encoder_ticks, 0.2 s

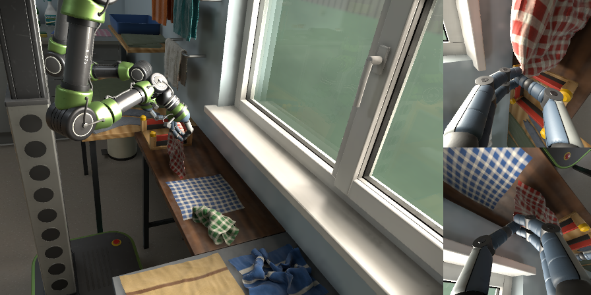R joints -33 -22 121 -43 -77 -92, 391 -111 192, 28 13 -95, -68 73 -10, 0, tips 0 -4 144, 12 3 146, -12 4 146. L joints -35 -23 121 -5 -92 34, 393 86 193, 75 0 -67, -67 0 -75, 0, tips 0 5 144, 12 -1 145, -12 -2 147. Torso joints 779. Base. Camera -38 -1247 822, 41 77 -48, 90 -42 10
1670,1799,3428,1559,1176,996,0,0,-4,144,12,3,146,-12,4,146,1652,1792,3427,1994,1002,2437,0,0,5,144,12,-1,145,-12,-2,147,779,0,0,2048

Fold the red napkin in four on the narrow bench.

1701,1830,3366,1554,1226,1008,0,0,25,124,12,-19,133,-12,-21,132,1696,1837,3362,2006,1016,2390,0,0,-22,126,12,20,132,-12,23,132,779,0,0,2048
